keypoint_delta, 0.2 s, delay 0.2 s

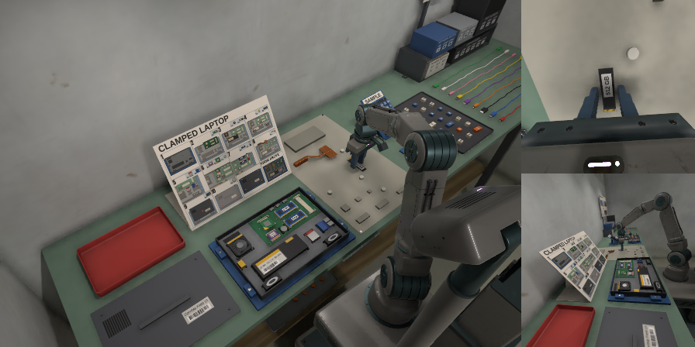R 340 974 960, 0 100 -1, -79 0 -62, 31. Base. Camera 986, -1 73 68, 100 2 0

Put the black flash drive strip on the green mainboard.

R500500500475500481524500519 B500500500
